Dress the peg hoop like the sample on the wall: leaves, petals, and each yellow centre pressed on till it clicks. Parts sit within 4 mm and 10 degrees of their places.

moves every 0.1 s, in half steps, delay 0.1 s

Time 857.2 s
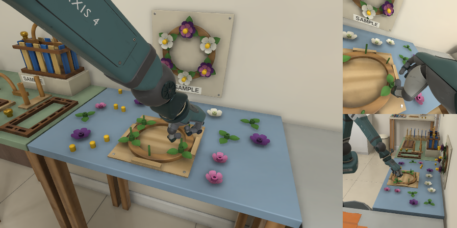C531 R512582359489598519586500551009t518530606i518564608m507543573e448476282

R581508540500506500500
R586524542500506500500m500500501
R588532543
R588536543501504498500
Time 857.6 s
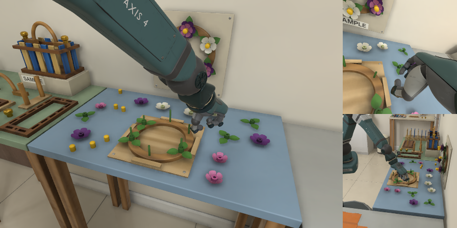C531 R529584367489598518588501548008t518530606i518564608m507543574e457481289

R582536538501504498500
R571534532501504498500
R553528524
R534522516
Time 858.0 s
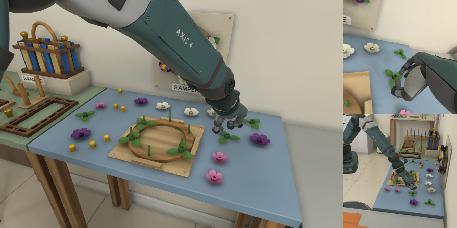C531 R545591375490598518589501545008t518530606i518564608m507543574e470492299

R517512507
hold
hold
hold
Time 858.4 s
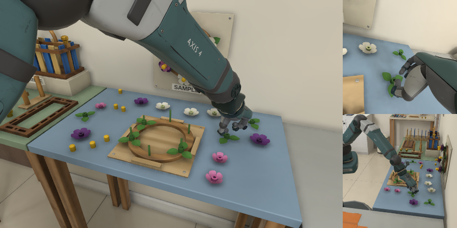C531 R548594377491598518589500545008t518530606i518564608m507543574e473495301

R497512501
R496524505
R495528507
R496522505
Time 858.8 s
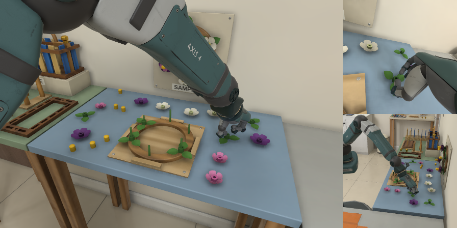C531 R547597377491598518589500545008t518530606i518564608m507543574e474496302

R497514501
hold
hold
Rt500505501i500495500
hold
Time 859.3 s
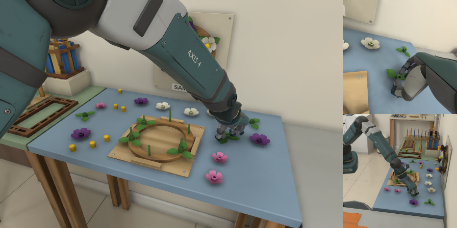C531 R547599378491598519589500545008t518530606i518564608m507543574e475498303

Rt500504500i501495500
Rt500499499i500499499
Rt500500498i500497498m500500498
Rm500500497
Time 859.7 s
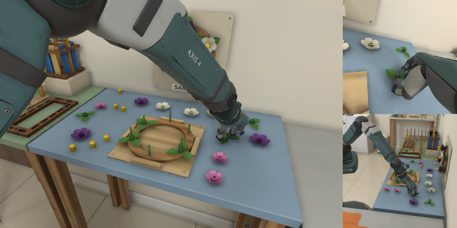C531 R547599378491598519589500545004t518533607i518561609m507543574e475497303

Rt500503499m500500497
Rm500500497
Rm500500497
Ri501497499m500500497
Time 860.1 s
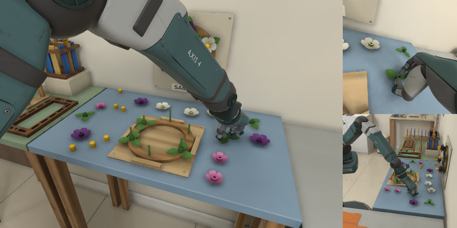C531 R547599378491598519589500545004t517533606i518560608m507543571e475498303

Rm500500497
R497498501
R487484501500498500500
R474468500500496500500
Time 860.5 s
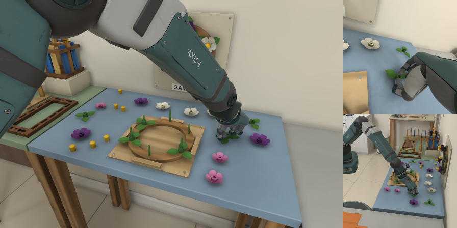C531 R547599378491598519589500545004t517533606i519560608m507543567e475497303

R448446500500494500500
R426434500500492500500
R413436501500488500500
R413452501499488502500
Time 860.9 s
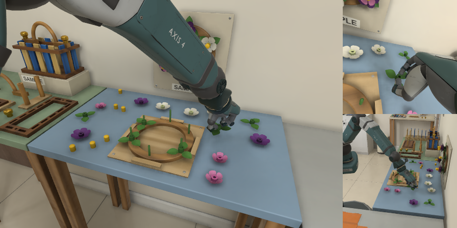C531 R537589378490598519587499549004t517533606i519560608m507543567e467490299

R429478503499490502500
R449498503499492502500
R472504504
hold
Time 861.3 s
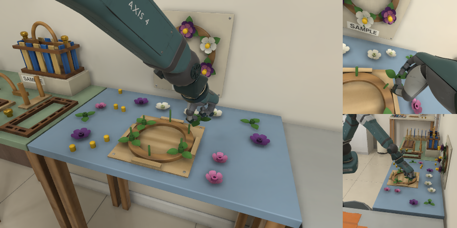C531 R522583378489598517583500555004t517533606i519560608m507543567e458483294

R497500501
hold
R497502501
R487506501500498500500
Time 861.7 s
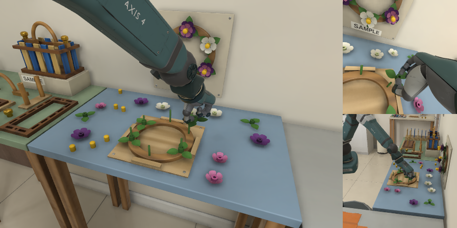C531 R521583378488598517583500556004t517533606i519560608m507543567e457483294

R476512501500496500500
R480516500
R492520499500498500500
R500530500496494498500t502503499m500501499
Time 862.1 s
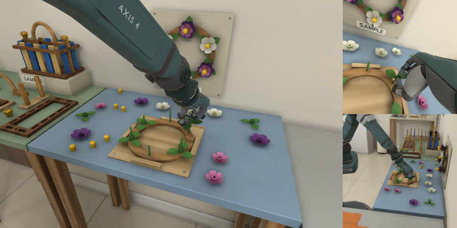C531 R518586378488598517582500557004t517533606i519560608m507543567e457483295

R500538500493490495500
R499538502492486494500
R500532500492486492500
R500518500
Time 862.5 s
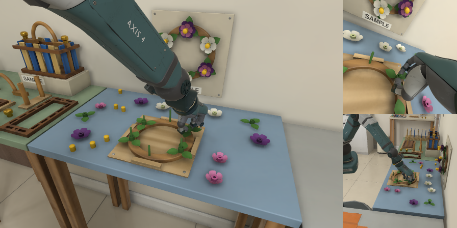C531 R518594378490599511577500563004t519533606i519560608m507544566e459485298

R500506500
hold
hold
Rt500501499i500499499
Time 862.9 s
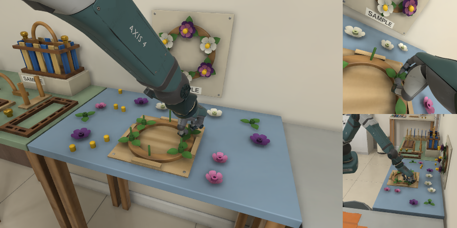C531 R518595378492599510576500565004t519533606i519560608m507544566e460486299

Rt499500500i500499500
Rt500498500i500502500
Rt500496501i500503500
hold
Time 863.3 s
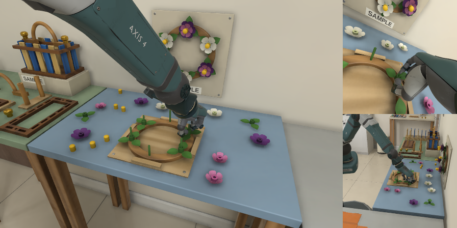C531 R518595378492599510576500565006t519532606i519561608m507544566e460486299

Rt500498500i500502500
R500488500i499501500m500499504
R500466500t499501500i499501500m500499505
R506440502502502501500m500500506
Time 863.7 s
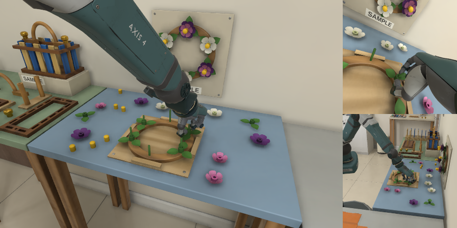C531 R518594378492599510576500565009t519529606i518564608m507544568e460486299

R517420505503508503500m500500504
R540430512504514506500
R570460520508520508500m499500502
R591496527510524506500
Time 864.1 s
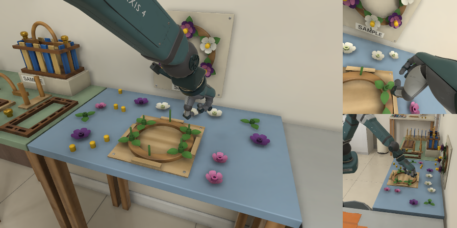C531 R523579380490599513581500559009t518530607i518564608m507543573e457483295

R598524530512526507500
R598538530513524505500
R599542528513524505500
R599542528514524504500
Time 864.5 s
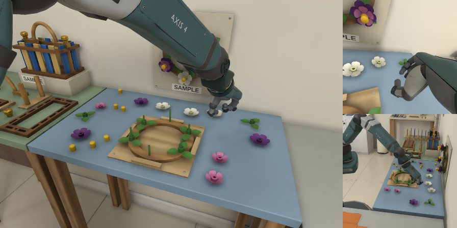C531 R543584387488597523590501544009t518530607i518564608m506543574e468492302

R600540526514522504500
R597534527512520503500
R595528527512518503500
R580520522509514499500
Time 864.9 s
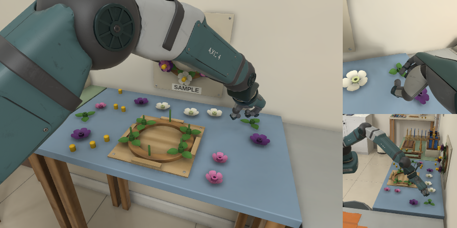C531 R564591393489594533596501529009t518530607i518564608m506543574e481507309

R557512515
R534506508
hold
hold
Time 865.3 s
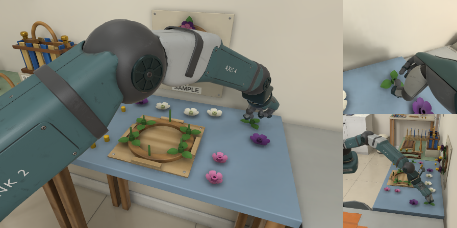C531 R574594396491593536597500525009t518530607i518564608m506543574e488519312

hold
R500510506
R498522510
R495528511
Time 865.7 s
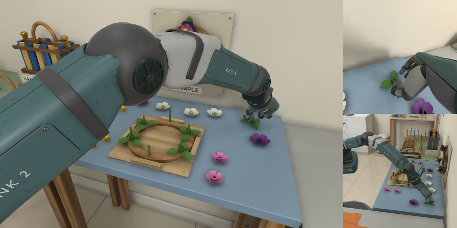C531 R574595397491593536597500525009t518530607i518564608m506543574e488520312

R496524509500500500500
R498514506
R499506502500500500500
R500500500
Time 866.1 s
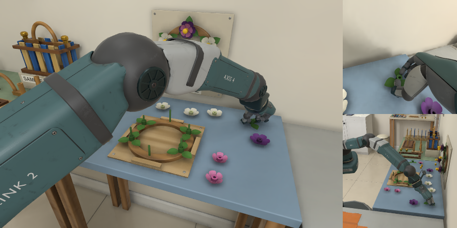C531 R573599399490593536597500525009t518530607i518564608m506543574e489523314

Rt500505500i501495500
hold
Ri501495500
Rt500498499i500499499
Rt500500498i500497498m500500499
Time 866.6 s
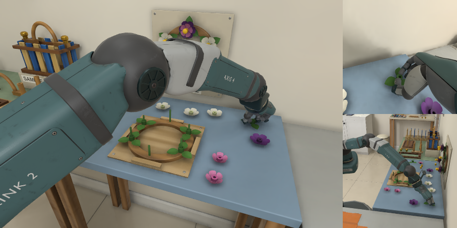C531 R574599399490593536597500525004t518533607i518561609m506543574e489523314

Rm501500497
Rt500502499
Rt500503499m500500497
Rm500500497
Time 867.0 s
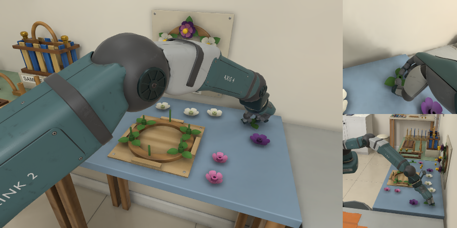C531 R574599399490593536597500525004t518533606i518560607m507544572e489523314

Ri500497499m500500497
Rm500500497
R498500499
R490492498
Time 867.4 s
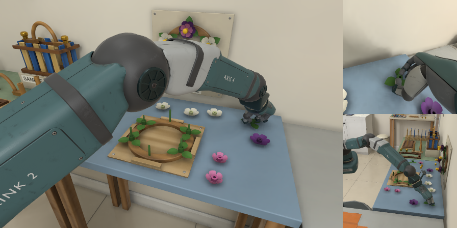C531 R574599399490593536597500525004t518533606i518560608m507544568e489523314

R476484496500498500500
R447474493500496500500
R418472488500492500500
R402466485500490500500
